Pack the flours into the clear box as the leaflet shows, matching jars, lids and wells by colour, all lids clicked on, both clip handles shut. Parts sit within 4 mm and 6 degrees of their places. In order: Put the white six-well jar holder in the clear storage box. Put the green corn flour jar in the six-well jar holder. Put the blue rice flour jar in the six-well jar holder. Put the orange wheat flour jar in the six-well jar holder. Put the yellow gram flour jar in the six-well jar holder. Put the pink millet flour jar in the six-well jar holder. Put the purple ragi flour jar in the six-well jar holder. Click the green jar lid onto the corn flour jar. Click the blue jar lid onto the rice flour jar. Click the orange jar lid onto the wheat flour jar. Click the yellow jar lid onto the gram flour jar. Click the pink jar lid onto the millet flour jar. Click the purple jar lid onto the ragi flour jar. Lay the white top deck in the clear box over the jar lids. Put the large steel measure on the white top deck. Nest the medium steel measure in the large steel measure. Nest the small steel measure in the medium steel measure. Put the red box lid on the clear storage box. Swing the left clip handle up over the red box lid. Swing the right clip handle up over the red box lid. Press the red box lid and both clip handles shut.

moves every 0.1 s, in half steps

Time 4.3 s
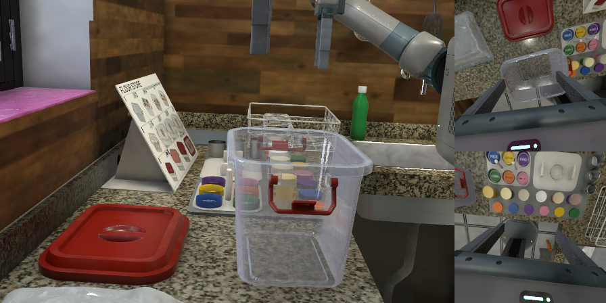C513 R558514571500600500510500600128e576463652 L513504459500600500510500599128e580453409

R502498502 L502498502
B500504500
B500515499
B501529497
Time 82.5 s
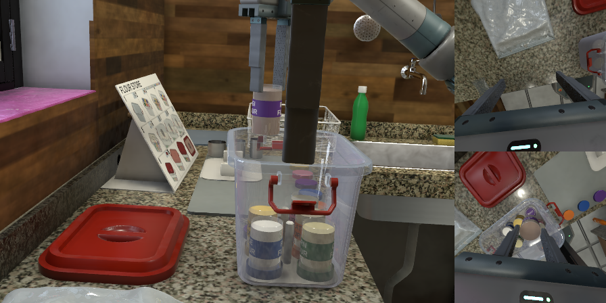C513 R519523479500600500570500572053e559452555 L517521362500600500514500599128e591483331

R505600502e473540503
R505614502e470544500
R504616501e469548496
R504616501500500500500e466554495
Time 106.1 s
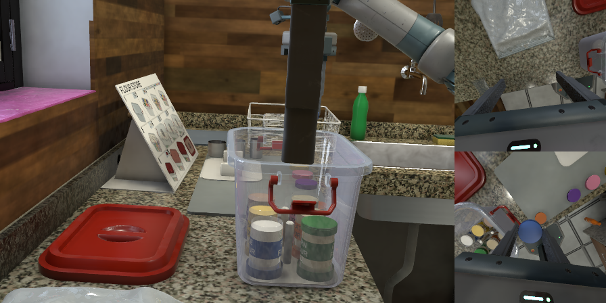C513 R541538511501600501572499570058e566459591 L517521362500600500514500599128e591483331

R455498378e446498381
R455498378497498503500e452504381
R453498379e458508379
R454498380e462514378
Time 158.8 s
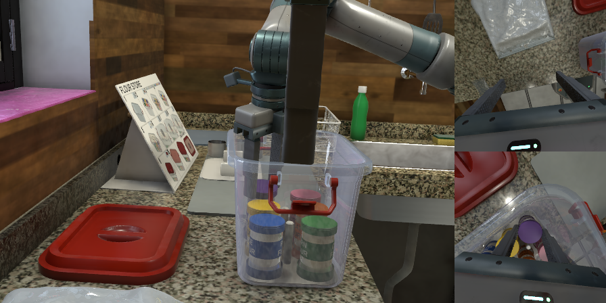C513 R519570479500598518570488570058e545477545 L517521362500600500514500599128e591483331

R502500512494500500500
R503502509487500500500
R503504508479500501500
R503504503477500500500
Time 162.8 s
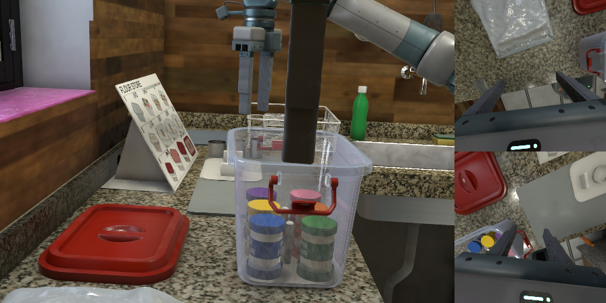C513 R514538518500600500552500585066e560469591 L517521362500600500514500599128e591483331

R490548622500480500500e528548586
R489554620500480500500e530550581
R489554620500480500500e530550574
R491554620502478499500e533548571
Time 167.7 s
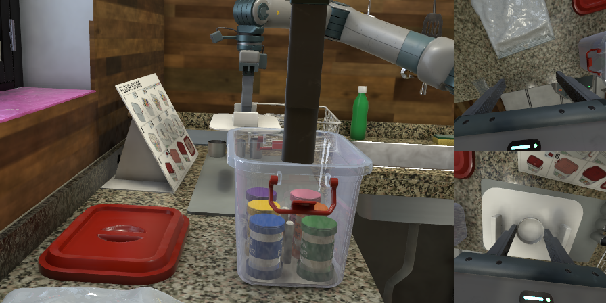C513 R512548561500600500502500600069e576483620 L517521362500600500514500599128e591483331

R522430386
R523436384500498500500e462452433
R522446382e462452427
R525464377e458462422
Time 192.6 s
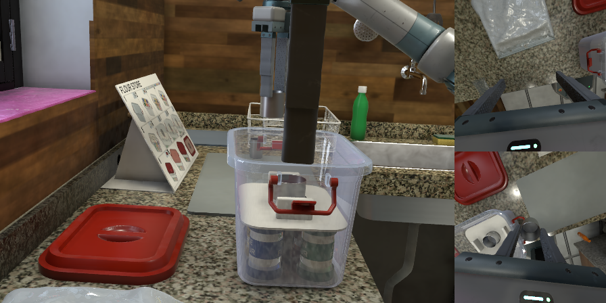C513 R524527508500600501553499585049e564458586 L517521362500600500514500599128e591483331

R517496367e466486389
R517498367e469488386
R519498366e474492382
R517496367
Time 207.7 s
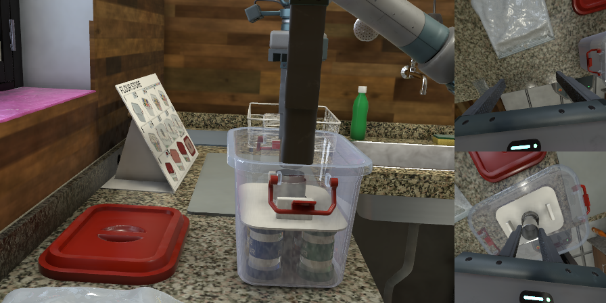C513 R529540461500600500553500585041e554459542 L517521362500600500514500599128e591483331

R503536503
R503534501
R503542501
R503548501
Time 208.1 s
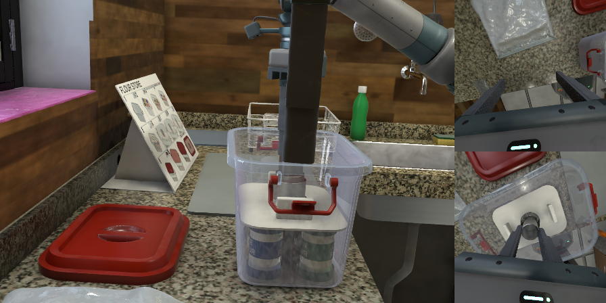C513 R529547461500600500553500585041e552462542 L517521362500600500514500599128e591483331

R503548501
R503542503
R503528503
hold
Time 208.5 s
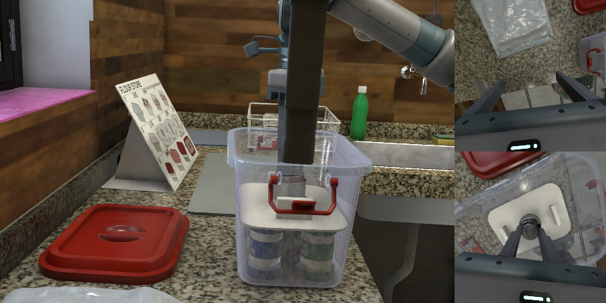C513 R529554461500600500553500585041e550466542 L517521362500600500514500599128e591483331

hold
hold
R503498501500500500512
hold
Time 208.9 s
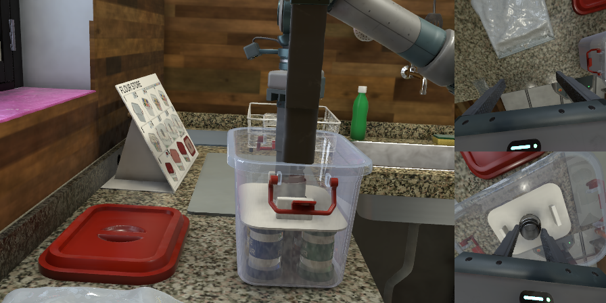C513 R529555461500600500553500585053e550466542 L517521362500600500514500599128e591483331

R501494502 L504498505
R501470502 L505500528500498500500
R501442504 L510500554500496500500
R503410508499498503500e522458507 L513502586500494500500
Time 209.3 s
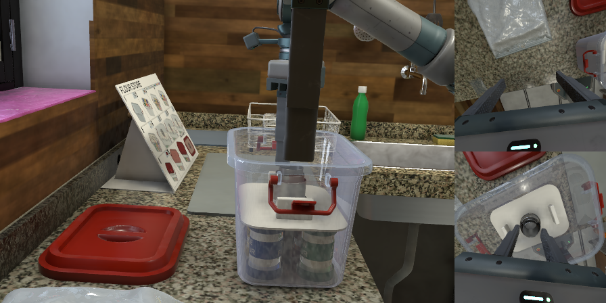C513 R529548461500600500553500585053e551464542 L518521368500600500512500599128e590482332

R502396518498496501500e526454519 L517502609500492500500
R501406551494486502500 L519504622500490500500
R499432587490474501500 L519506627500490500500e469458532
R495452614486466503500 L518506629501490502500e464454538
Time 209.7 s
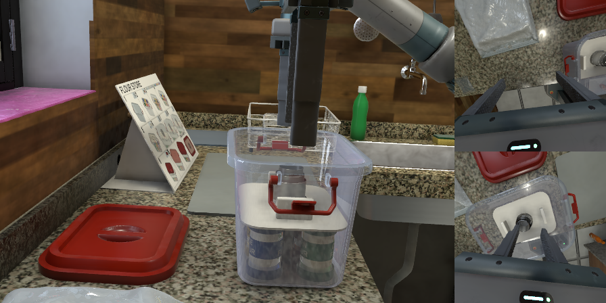C513 R529533471499600496543504590053e555457552 L521523389500600499506501600128e585476336

R494460623486464503500 L518506629502490499500e462452543
R496462622486464503500 L519506627502490499500e458452549
R497462618489464504500 L520506624502490499500e455452554
R497462618489464504500 L520506624503492501500e453450561
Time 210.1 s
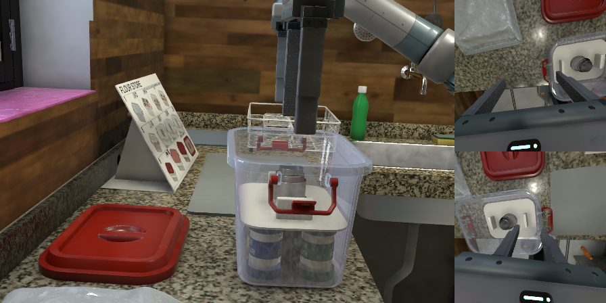C513 R527527493499599487522513597053e559460578 L524524411500600499500501600128e578467345

R497460620488464502500 L521506626503492501500e451450566
R498462621486464503500 L518506625503490501500e449450573
R496464616486466503500 L517504621502490499500e450454577
R498470598490470501500 L514504601502492499500e458462568
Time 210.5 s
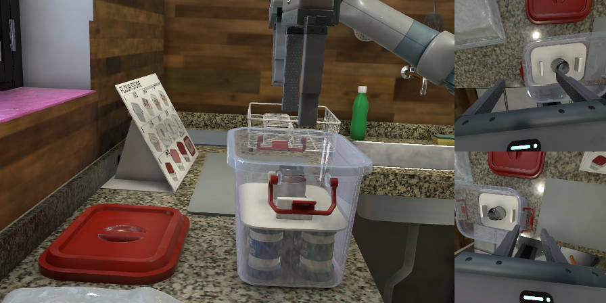C513 R526520514500598478500522598053e567466600 L527525433500600499494501600128e570457357

R500476572494478502500 L514502576
R501484540496488501500 L508502542
L506500517502498499500
R503496501500498500500
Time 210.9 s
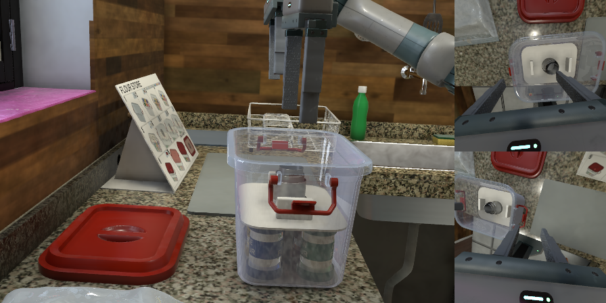C513 R526518521502597475492525597053e570470607 L528526440500600500492500600128e566454364

R502498499 L502498499
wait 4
L502498499
hold
hold
hold
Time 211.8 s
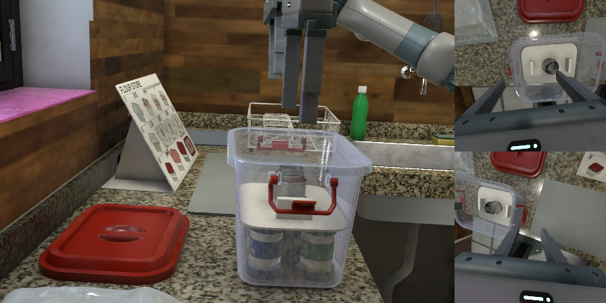C513 R526518521502597476492524597053e570470607 L528526440500600500492500600128e566454364

B501496497
B503484488
L503498503 B505472479
B506468476
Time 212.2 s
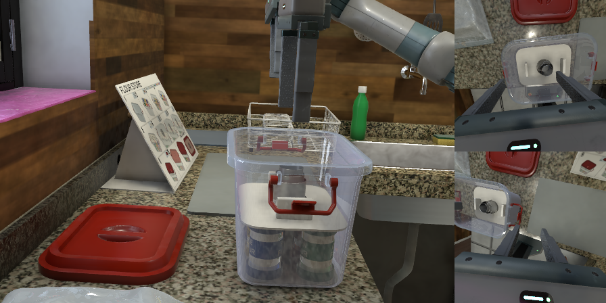C513 R527517530501597476495524597053e574470617 L526526449500600501495499600128e562454374

L503496514 B505475482
B502489492
L503500481503500501500
L502502475
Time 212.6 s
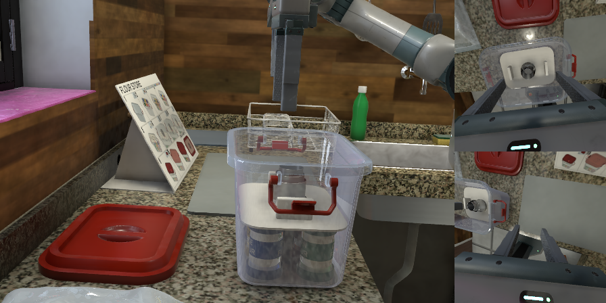C513 R529518544500597475499525597053e578470626 L525526463500600499499501600128e558454383

hold
hold
hold
hold
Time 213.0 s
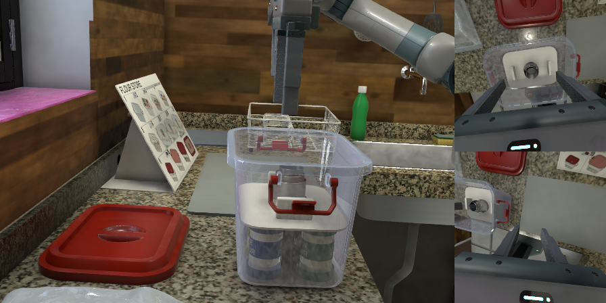C513 R528518542500597476499524597053e578470625 L525526461500600500499500600128e558454383

hold
hold
R503498497
hold
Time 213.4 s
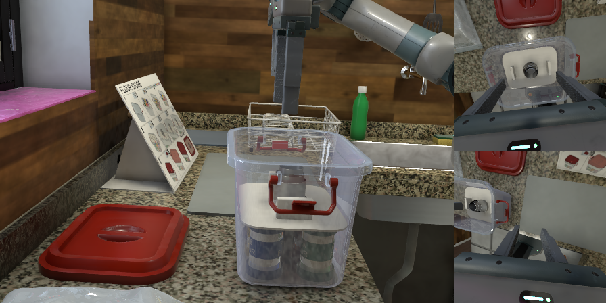C513 R528518542500597476499524597053e578470625 L525526461500600500499500600128e558454383

hold
E504500
E524500
E555500
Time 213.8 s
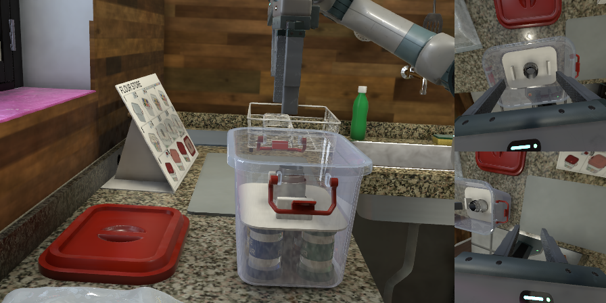C513 R528518542500597476499524597053e578470625 L525526461500600500499500600128e558454383

E588500
E609500
E613500
E598500
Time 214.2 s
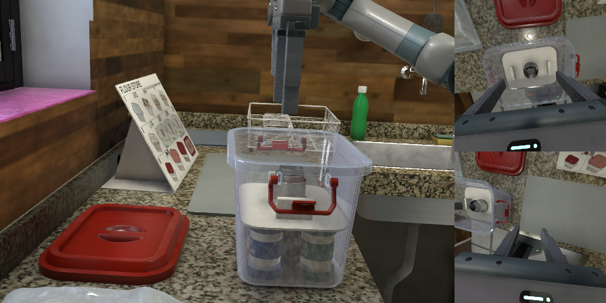C513 R528518542500597476499524597053e578470625 L525526461500600500499500600128e558454383

E567500
hold
hold
hold
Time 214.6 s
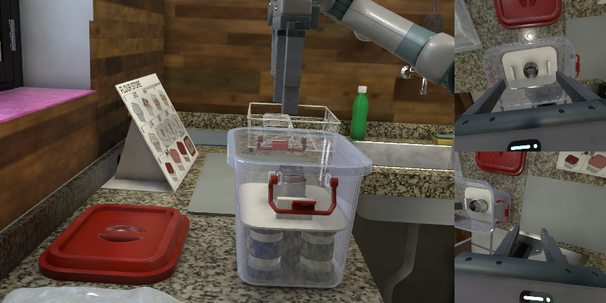C513 R528518542500597476499524597053e578470625 L525526461500600500499500600128e558454383

hold
hold
hold
L479504502500500500460
L451512505500500500460
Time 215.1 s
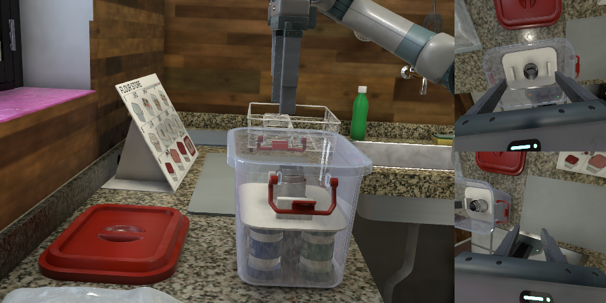C513 R529518542500597476499524597053e578470625 L523527462500600500499500600107e558454383

L419522508500502500460e460518532
L399528511500502500460e451520542
R502498501 L388534512499502502460e447524549
L387538511499502502475e444530553
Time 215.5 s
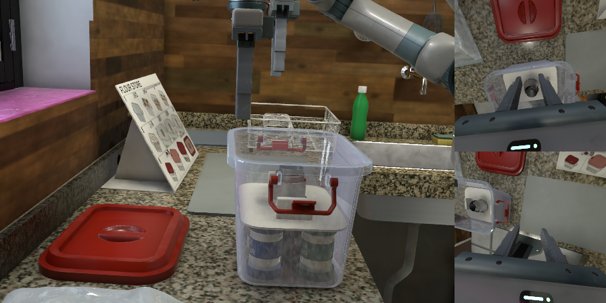C513 R528518542500597476499524597053e578470625 L504532463501600500500500600030e550458390

L389548510e444536553
L393556509e444542553
L400570507499502502500e444548551
L407578507
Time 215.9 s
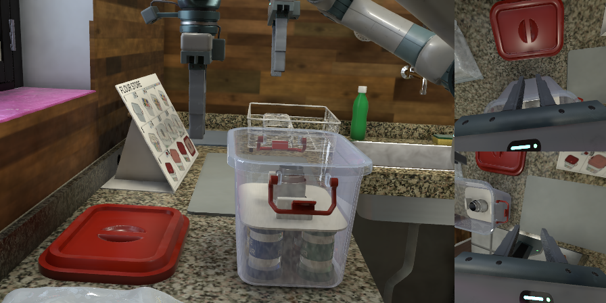C513 R528518542500597476499524597053e578470625 L485543465501600500501500600028e540465399

L410584508
L412586508499502504500
L414586509
L414586509
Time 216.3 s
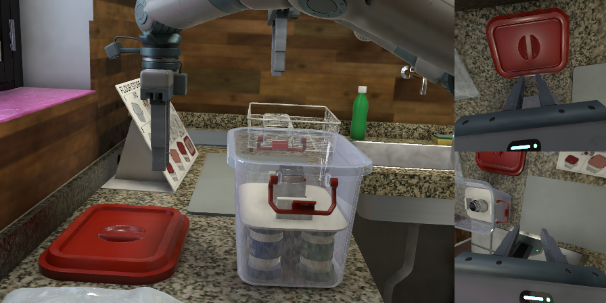C513 R528518542500597476499524597053e578469625 L469558467501600500502500600028e531475407

L415586507501502502500e454570566
L419582508
L431568508499502502500
L451550505
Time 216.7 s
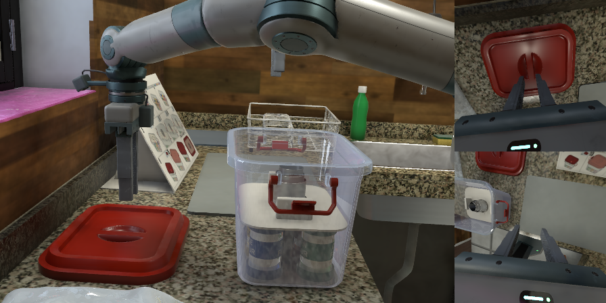C513 R528518542500597476499524597053e578470625 L455572468501600500503500600028e524487418

L472528503499502504500
hold
hold
hold
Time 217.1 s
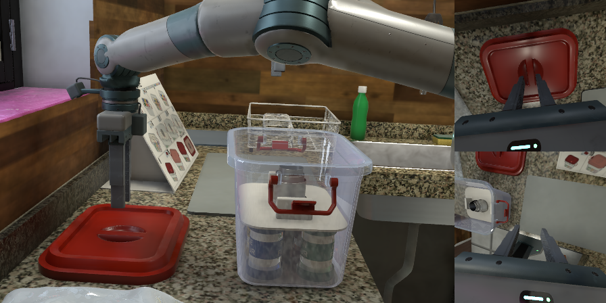C513 R529518542500597476499524597053e578470625 L453575468500600500504500600028e523491421

hold
L502522501
L504546501
L504566499
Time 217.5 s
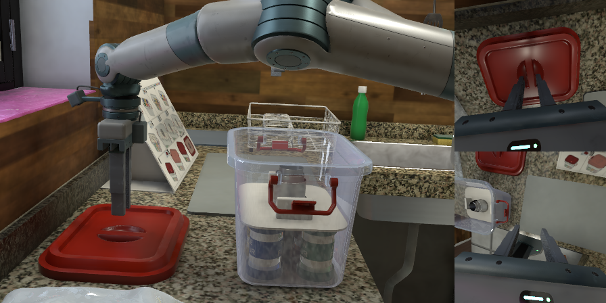C513 R528518542500597476499524597053e578470625 L453580469500600500504500600028e522493421

L504568499
L504566501
L504556501
L504534501
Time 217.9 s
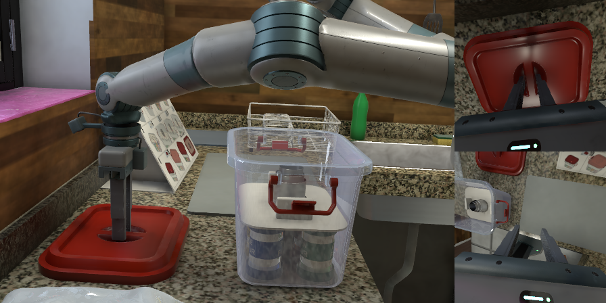C513 R528518542500597476499524597053e578470625 L453592469500600500504500600028e521499422

L502514499
hold
hold
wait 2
L502498501500500500472
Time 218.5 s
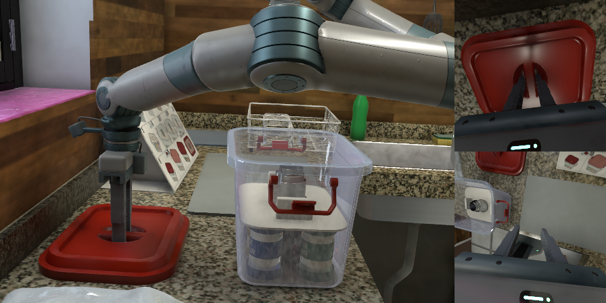C513 R528518542500597476499524597053e578470625 L453593468500600500504500600028e521500421

hold
hold
hold
L504494501
L504472501
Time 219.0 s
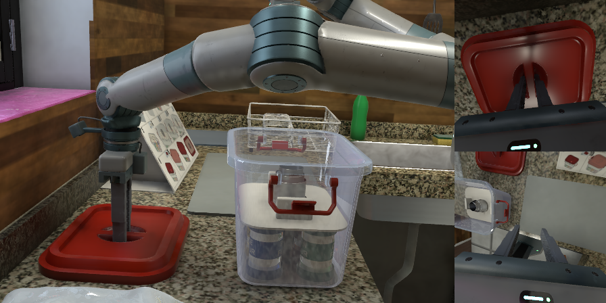C513 R528518542500597476499524597053e578470625 L453593469500600500504500600021e521500422

L504444499e503472505
L509408498e508450500
L513386498e511440499
L517374499e514438496
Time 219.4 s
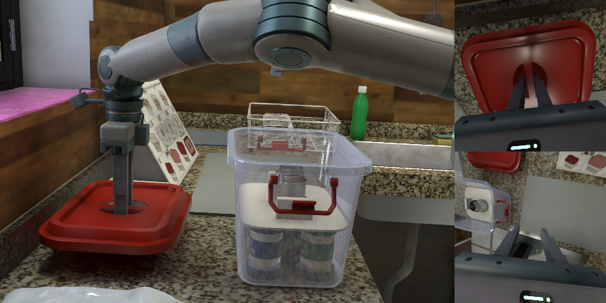C513 R528518542500597476499524597053e578470625 L454577468500600500504500600021e522492420

L517372499e515440498
L517374499501498498500e518442501
L517372499
L519372499500498500500
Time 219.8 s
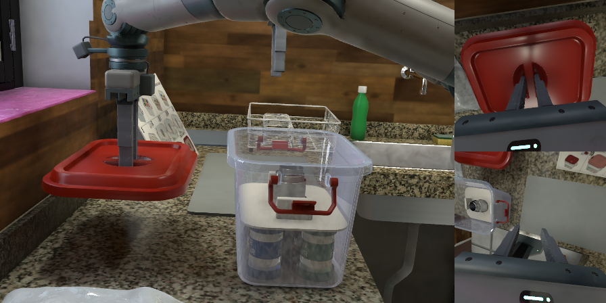C513 R528518542500597476499524597053e578470625 L457554468500600500503500600021e526480418

L527376499500498500500
L551392496
L579412493e537442458
L605442490500498500500e545446438
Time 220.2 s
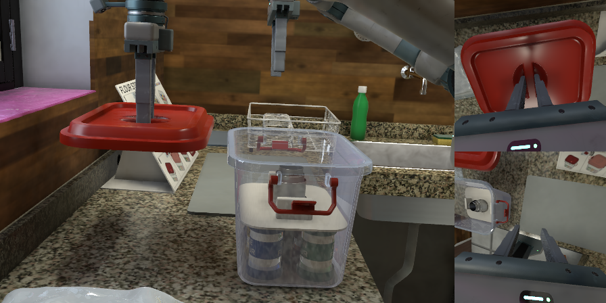C513 R528518542500597475499525597053e578470625 L466536467499600500502500600021e532469414

L620466488e547456430
L628484488501498498500e547468428
L628490488e546476432
L628492488e545480438
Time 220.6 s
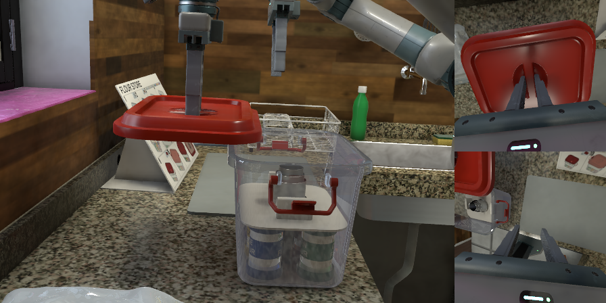C513 R528518542500597475499525597053e578470625 L488533465499600500501500600021e541462400

L630490489501498496500e544482442
L630490489e544482446
L630490489501498498500e543484450
L628490488e544486454
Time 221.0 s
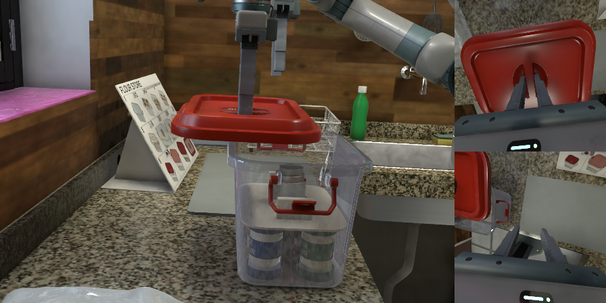C513 R528518542500597475499525597053e578470625 L511531463499600500500500600021e550458389

L624490489e541486460
L604492492e533490470
L581494494
L547496497501498498500
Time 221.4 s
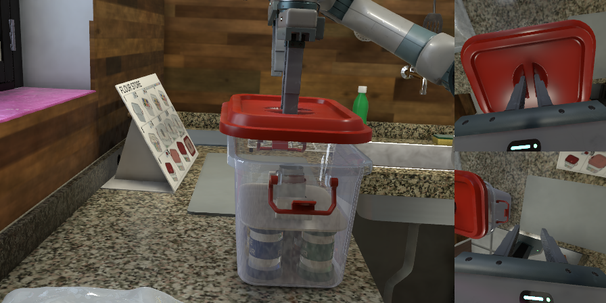C513 R529518542500597476499524597053e578470625 L528530461499600500500500600021e558455382

hold
hold
hold
hold
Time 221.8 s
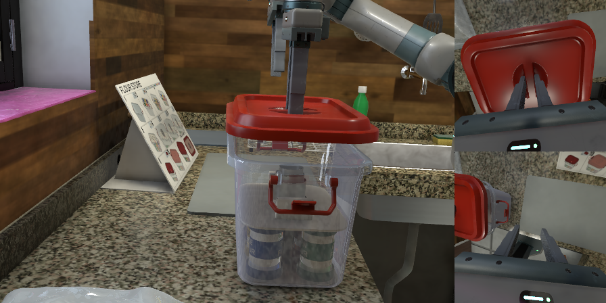C513 R528518542500597476499524597053e578470625 L529530461500600500499500600021e558455381

L501512504497500495500
L498524508494500492500
L496534507494500492500
L496532505
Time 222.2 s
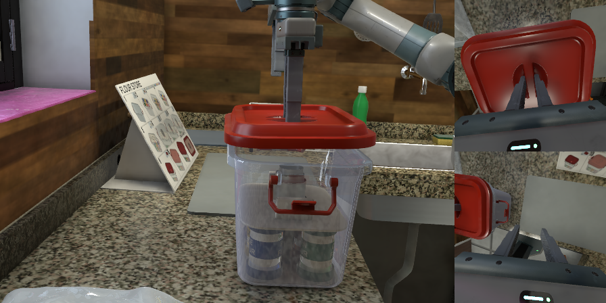C513 R528518542500597476499524597053e578470625 L528535462504600497499503600021e555456384

L499528502
L504520499e493506502
L507512496e496504499
L509506492e501502496
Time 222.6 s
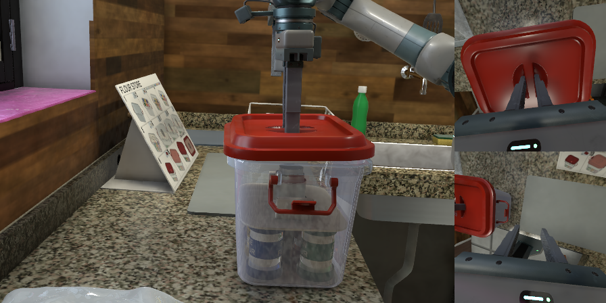C513 R528517542500597476499524597053e578470625 L529539462504600497499503600021e554458385

L510502493
L510500494
L507502496501500502500
L507504496503500503500
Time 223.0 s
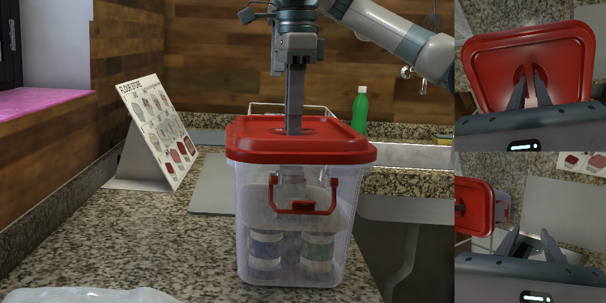C513 R528518542500597475499525597053e578470625 L529540461503600498499502600021e555458383

L507508496503500505500
L505508497503500505500
L502508499
L501508502
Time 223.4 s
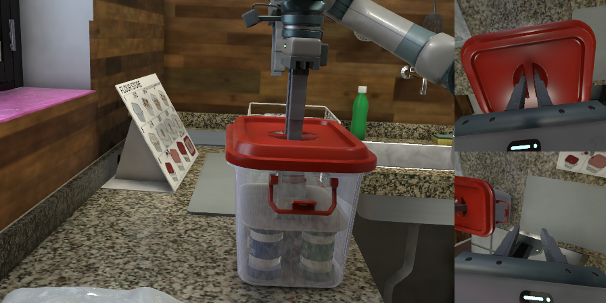C513 R529518542500597476499524597053e578470625 L529541461500600501499499600021e555459381

L501514502
L501518502
L502516501
L502514501
